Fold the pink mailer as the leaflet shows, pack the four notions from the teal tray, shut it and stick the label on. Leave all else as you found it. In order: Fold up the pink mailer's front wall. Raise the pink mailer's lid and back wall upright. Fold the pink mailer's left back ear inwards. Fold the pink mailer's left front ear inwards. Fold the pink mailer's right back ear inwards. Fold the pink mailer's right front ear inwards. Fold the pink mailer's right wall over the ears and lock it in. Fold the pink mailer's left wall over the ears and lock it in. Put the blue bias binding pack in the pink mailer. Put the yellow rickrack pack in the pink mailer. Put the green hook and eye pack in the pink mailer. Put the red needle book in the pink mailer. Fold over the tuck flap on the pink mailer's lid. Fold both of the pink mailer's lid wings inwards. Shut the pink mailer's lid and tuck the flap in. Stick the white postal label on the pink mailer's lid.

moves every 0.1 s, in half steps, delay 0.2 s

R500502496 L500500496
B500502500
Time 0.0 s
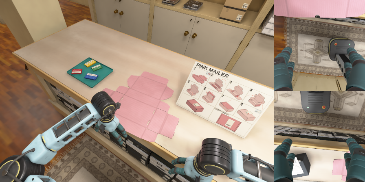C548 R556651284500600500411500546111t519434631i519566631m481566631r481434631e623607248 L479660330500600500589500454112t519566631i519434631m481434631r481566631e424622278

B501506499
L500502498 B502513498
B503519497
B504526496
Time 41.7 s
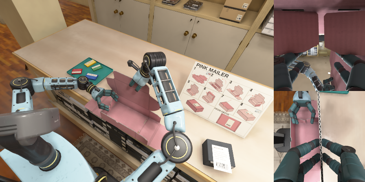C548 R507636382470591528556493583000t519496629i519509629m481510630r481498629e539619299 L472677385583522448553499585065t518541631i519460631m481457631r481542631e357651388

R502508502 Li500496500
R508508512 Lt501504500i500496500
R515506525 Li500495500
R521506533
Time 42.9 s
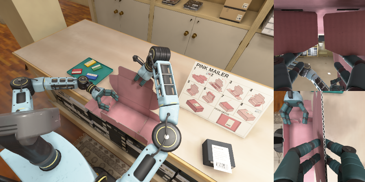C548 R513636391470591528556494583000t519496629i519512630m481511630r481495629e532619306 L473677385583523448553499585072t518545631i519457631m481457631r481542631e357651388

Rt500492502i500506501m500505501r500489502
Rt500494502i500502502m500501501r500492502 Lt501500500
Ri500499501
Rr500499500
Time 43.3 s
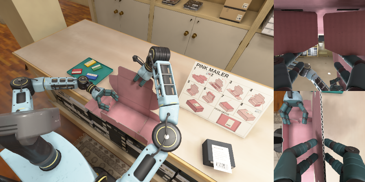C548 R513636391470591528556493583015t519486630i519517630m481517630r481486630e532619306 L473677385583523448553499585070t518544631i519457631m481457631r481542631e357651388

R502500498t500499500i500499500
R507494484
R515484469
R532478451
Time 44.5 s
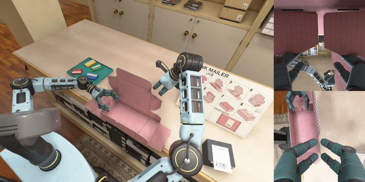C548 R538630369466590528569503572004t519489630i519510630m481510630r481490629e545620289 L473677385583523448553499585069t519542631i519457631m481457631r481542631e357651388

R566538488477568537500r500494503
R558546496477568537500
R548552502475568535500
R536564509475568535500 Lt501503500
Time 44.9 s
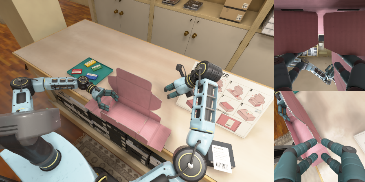C548 R550635367459585531588529537009t519487631i519513630m481512630r481488631e548623287 L473677385583523448553499585069t519543631i519457631m481457631r481542631e357651388

R525578517477566533500
R519612527479566533500
R515644531479562531500
R509660526481554527500e521558473
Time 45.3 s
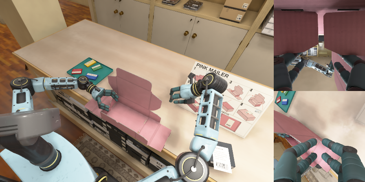C548 R556648370455581537586551494009t519487631i519513631m481512631r481487631e551630284 L473677385583523448553499585070t519543631i519457631m481457631r481542631e357651388

R499656518485542521500
R488642508492526514500
R480624503
R482584499 Lt501502500
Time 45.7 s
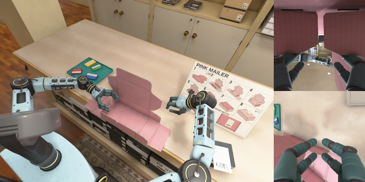C548 R556675373454578541572560466009t519487631i519513631m481512631r481487631e555641280 L473677385583523448553499585070t519543631i519457631m481457631r481542631e357651388

hold
hold
hold
Li500497500
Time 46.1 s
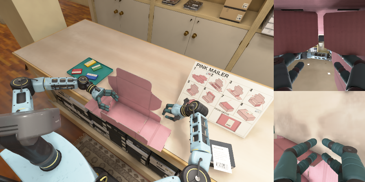C548 R554686373454578542571561465009t519487631i519513631m481512631r481487631e555645278 L473677385583523448553499585070t519543631i519457631m481457631r481542631e357651388

hold
hold
R500502504
hold
R500504504
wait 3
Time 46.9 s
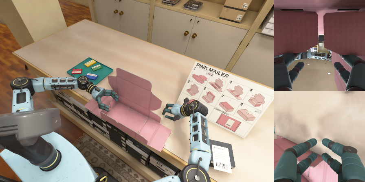C548 R554686374454578542571561465009t519487631i519513631m481512631r481487631e555645278 L473677385583523448553499585070t519543631i519457631m481457631r481542631e357651388

R478520493
R457536480500502500500
R441532458504508500500
R438518440506516500500
R432506434504532506500 Lt500501499
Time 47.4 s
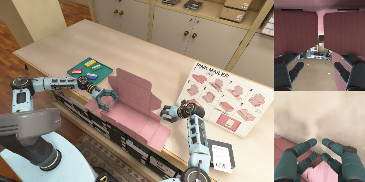C548 R548690371455578543571561464009t519487631i519513631m481512631r481487631e557646272 L473677385583523448553499585070t519543631i519457631m481457631r481542631e357651388

R424506441501546514500
R415506463497554520500e495492426
R407504483493556524500e496488458
R408502505489558522500e498478498 Lt501503500
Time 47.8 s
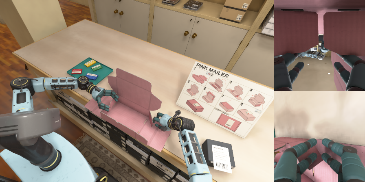C548 R536691361463575555556565449009t519487631i519513631m481513631r481487631e557646254 L473677385582523448553500585069t518542630i519457631m481457631r481542631e357651388

R415500519485562519500e501474526
R433498528487566518500
R447500532489568518500 Lt501503501
R461500535493568518500
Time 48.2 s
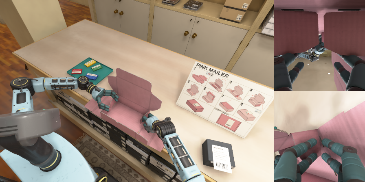C548 R521691363476576561525566429009t519487631i519513631m481513631r481488631e557642257 L473677385582523448553500585070t518543631i519457631m481457631r481542631e357651388

R471500539499570516500
R479500541504570512500
R487502542506568508500r500498499 Lt501501500
R493500538506562504500 Li500500501m500502501r500499500
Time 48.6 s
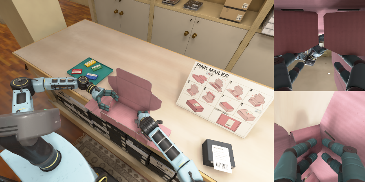C548 R516690369496576565488565425009t519487631i519513631m481513631r481488631e556639268 L473677385583523448553499585071t518544632i519457631m481457631r481542631e357651388

R497498530504548500500r500498500 Lt500496500i500508500m500509500r500492500
R500496508500510498500r500500501 Lt500491499i500515499m500515499r500485499
R505496484494468498500t500498501e507492460 Lt500490499i500516498m500515498r500485498
R511498466494442496500e513494424 Lt501494499i500509499m500506499r500494499
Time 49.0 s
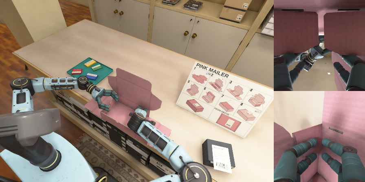C548 R515690374514574566467566432008t519488631i519513631m481513631r481486631e554639279 L472678385583522448553500585063t518540631i519461631m481464631r481536631e357651388

R517500459494432496500 Lt501500500i500503500m500498500r500502500
R521502459498430494500 Lt500503500i500499500m500493501r500507501
R527502459502428494500 Lt500504501i500497501m500492501r500508501
R535506463506428494500 Lt500504501i500497501m500493501r500507501
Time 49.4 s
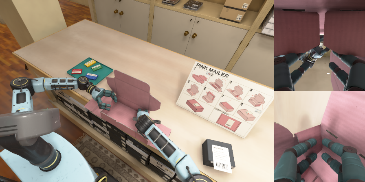C548 R517689367492577564497564423010t519487631i519513631m481513631r481487631e557639265 L473678385583522448553501585055t518536631i519464630m481468630r481532631e357651388

R541508465506430494500 Li500497500r500505500
R547508472510430498500 Lt501503500i500497500m500496500r500504500
R549510468514432502500
R552514442520432511500 Lr500502500
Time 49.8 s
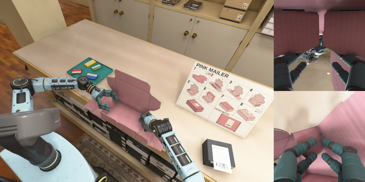C548 R524690361468575558531566431010t519486631i519513631m481513631r481487631e557644255 L473678385583522448553500585061t518539631i519462631m481461631r481539631e357651388

R549516408525436515500 Li500497500m500498500r500502500
R532510379529446521500 Lt500503500
R511504364527456523500
R477498359521468521500
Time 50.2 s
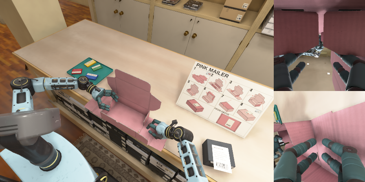C548 R532692346441564550547577457010t519486631i519513631m481513631r481487631e555649243 L473678385583522448553500585062t518540631i519461631m481459631r481541631e357651388

R449494368515478519500
R425496409510488512500
R419498461
R449502518
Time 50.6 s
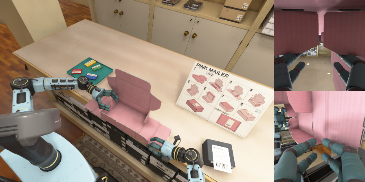C548 R525690323428551548543586473010t519486631i519513631m481513631r481487631e546650225 L473678385583522448553500585064t518541631i519461631m481459631r481541631e357651388

R488504558
R513506581
R515506589
R499506592e537502585
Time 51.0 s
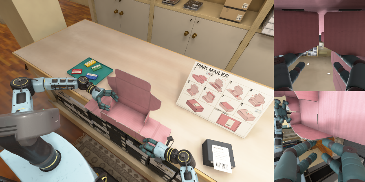C548 R520690330427550546542587474010t519487631i519513631m481513631r481487631e550650230 L473678385583522448553500585063t518541631i519461631m481459631r481541631e357651389

R483506591t500501500e531498585
R461504585
R443502572
R430502558t500499500
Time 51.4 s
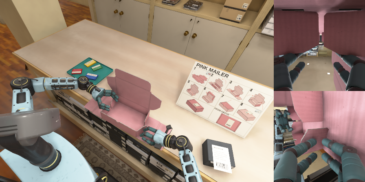C548 R518691346426550546542587474009t518488631i519513631m481513631r481487631e555651246 L473678385583522448553500585064t518541631i519461631m481459631r481541631e357651388

R422502545
R427502527r500493503
R440500510r500494502
R462502501500500500500r500495501
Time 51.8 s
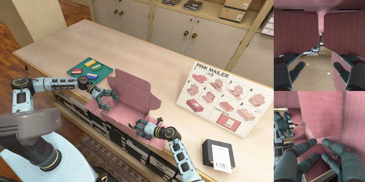C548 R506691354427550546542587473010t518487631i519513631m481513631r481489631e557651254 L473678385583522448553500585064t518541631i519461631m481459631r481541631e357651388

R480502499r500496501
hold
hold
Rr500498500
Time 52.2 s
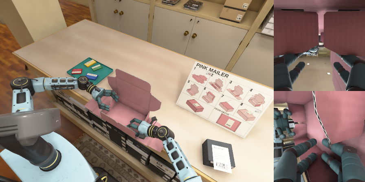C548 R502691354427550546542587473010t518487631i519513631m481513631r481486632e557651255 L473678385583522448553500585064t518541631i519461631m481459631r481541631e357651388

R502500500
R520486495r500499500
R540466489t500494500i500506501m500507501r500492500
R551438486504506504500t500482500i500518501m500519501r500479499
R547416486508510508500t500476500i500524501m500525501r500469498
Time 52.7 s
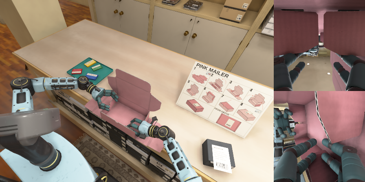C548 R505688353427550546542587473012t518486631i519514631m481514631r481484632e557650254 L473678385583522448553500585064t518541631i519461631m481459631r481541631e357651388

R539400485512516510500i500520500m500520500r500475498
R537400481513520514500m500511499r500491499
R549434468515524517500i500505499r500501500
R568482446517526519500r500505501
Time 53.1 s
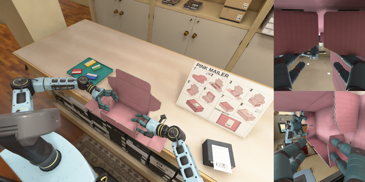C548 R513671351429543555535590475057t518463631i519536632m481536632r481457630e555648244 L473678385583522448553500585064t518541631i519461631m481459631r481541631e357651388

R593528417519526521500
R608556394519526521500e434508384
R610572384519528521500 Le500502500
R600582388519528519500e437508418 Le502502498
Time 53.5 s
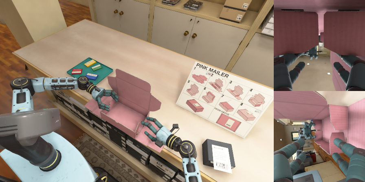C548 R528672338435528571520596481059t518462631i519538631m481538631r481462631e547649225 L473678385583522448553500585064t518541631i519461631m481459631r481541631e357651388

R573588409515532515500e444508438 Le502502498
R544594434512536510500
R518602457506542506500
R505606470500544502500
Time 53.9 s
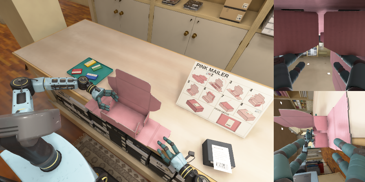C548 R542685321448513585508599489059t518462631i519538631m481538631r481462631e536651213 L473678385583523448553500585064t518541631i519461631m481459631r481541631e357651388

R501580484498532500500
R502550492i500521503
hold
Ri500506500
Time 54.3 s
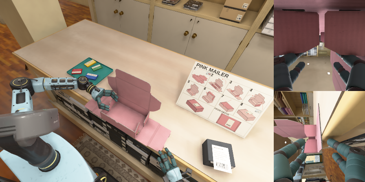C548 R543699316466511594504599490055t518462631i519533631m481538631r481462631e532652209 L473678385583522448553500585064t518541631i519462631m481459631r481541631e357651389

R498502504498500500500i500501500
R498502504i500499500
hold
R498508502i500499500
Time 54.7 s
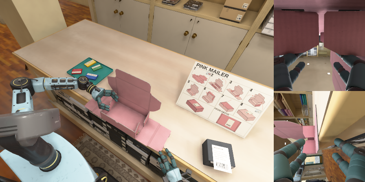C548 R543699317467512593504599489060t518462631i519539631m481538631r481462631e532652209 L473678385583523448553500585064t518541631i519461631m481459631r481541631e357651389

R494538498500502500500
R488568494500506500500e517508517
R484576495500508500500e523504521
R480564501498508500500e523498521
R469542515e521498521
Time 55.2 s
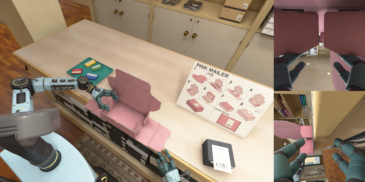C548 R542706316468511594504599489060t518462631i519539631m481538631r481462631e535653211 L473678385583523448553500585064t518541631i519461631m481459631r481541631e357651388

R457526526e521496521
R453510530e517494517
R457498528e510494510
R467468523498498500500e492484488
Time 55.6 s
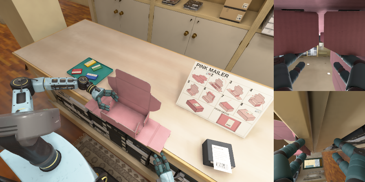C548 R537713318471512595504599489060t518462631i519539631m481538631r481462631e539652216 L473678385583523448553500585064t518541631i519461631m481459631r481541631e357651388

R477438517496496502500e475478471
R484422509492488508500
R484418505486480513500
R482422505479472515500
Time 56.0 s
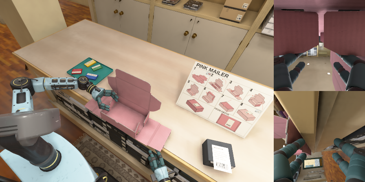C548 R531706322470513594503599487060t518462631i519539631m481538631r481462631e536649213 L473678385582523448553500585064t518541631i519461631m481459631r481541631e357651389

R480426509477468515500
R474430513477466515500t500498500
R467432519477466515500
R459436525478470513500
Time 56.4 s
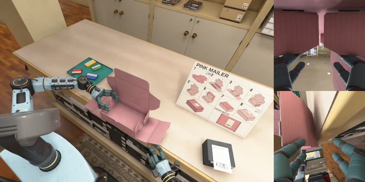C548 R527692322453521586498597475059t518463631i519538631m481538631r481462631e536643212 L472678385582523448553500585064t518541631i519461631m481459631r481541631e357651388

R455442528480474511500
R447450534482478509500
R443458538482480505500
R439468540480480501500t500498500
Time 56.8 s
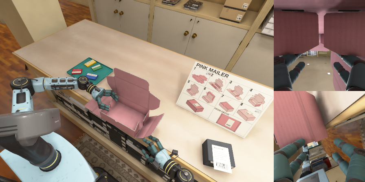C548 R520681326437528572496592461059t518463631i519538631m481538631r481462631e540642217 L472678385582523448553500585065t518541631i519460631m481459631r481541631e357651388

R440476542478480495500
R443484540478478487500
R451490538479480479500t501498500
R469496527487486482500
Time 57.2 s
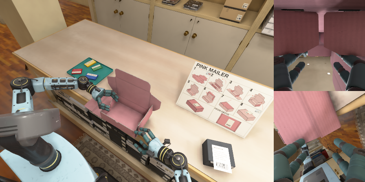C548 R509675332428537559503586450060t518462631i519538631m481538631r481462631e547647226 L473678385583523448553500585065t518541631i519460631m481459631r481541631e357651388

R485500515
R494502506498498498500t500499500
hold
hold
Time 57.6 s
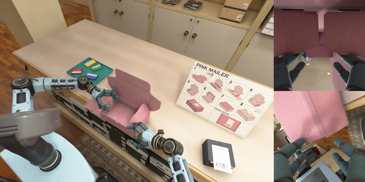C548 R504674336428548551515582444061t519461631i519538631m481538631r481462631e551651233 L473678385583523448553500585065t518541631i519460631m481459631r481541631e357651388

R527510481506506506500t499500500
R555516460514512512500
R578524447519518517500
R582528447521518517500
